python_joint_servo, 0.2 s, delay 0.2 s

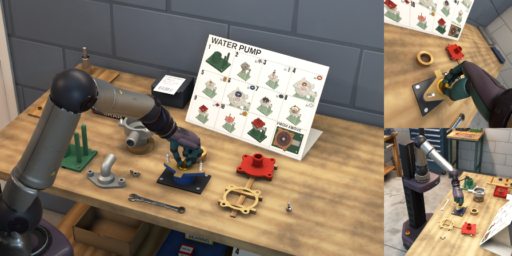R joints 38 27 39 105 -65 37 78, 569 -99 70, 0 1 -100, 81 -58 -1, 6, tips 15 34 124, 23 55 125, 6 55 125, -10 43 56, -22 42 51. Torso joints 600. Base. Camera -594 -1039 1187, 65 51 -56, 63 -78 2
arm.servo_j([0.658, 0.469, 0.680, 1.831, -1.142, 0.642, 1.367])
arm.gripper.move(0.006)
arm.move_thumb(0.015, 0.034, 0.124)
arm.move_index(0.023, 0.055, 0.125)
arm.move_middle(0.006, 0.055, 0.125)
arm.move_ring(-0.010, 0.043, 0.056)
arm.move_little(-0.022, 0.042, 0.051)
torso.move(0.600)
base.move(0.000, 0.000, 0.000)

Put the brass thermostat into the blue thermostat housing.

arm.servo_j([0.658, 0.460, 0.673, 1.844, -1.151, 0.630, 1.374])
arm.gripper.move(0.000)
arm.move_thumb(0.016, 0.046, 0.120)
arm.move_index(0.023, 0.050, 0.124)
arm.move_middle(0.006, 0.052, 0.123)
arm.move_ring(-0.011, 0.043, 0.056)
